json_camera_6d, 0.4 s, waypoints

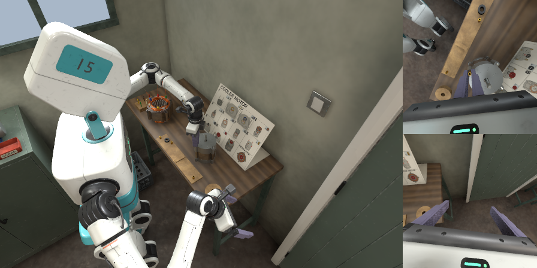R 143 304 904, 58 40 71, 32 70 -64, 128. L -28 47 1266, 0 68 73, 31 -70 65, 10. Camera 1891, 0 -68 -73
{"right": {"position": [0.143, 0.304, 0.904], "rotation": [0.753, -0.599, -0.273, 0.319, 0.695, -0.644], "gripper": 0.128}, "left": {"position": [-0.028, 0.047, 1.266], "rotation": [-0.951, -0.227, 0.209, 0.309, -0.698, 0.646], "gripper": 0.010}}

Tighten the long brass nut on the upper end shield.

{"right": {"position": [0.143, 0.304, 0.904], "rotation": [0.753, -0.599, -0.273, 0.319, 0.695, -0.644], "gripper": 0.128}, "left": {"position": [-0.028, 0.046, 1.265], "rotation": [-0.950, -0.230, 0.211, 0.312, -0.698, 0.645], "gripper": 0.024}}
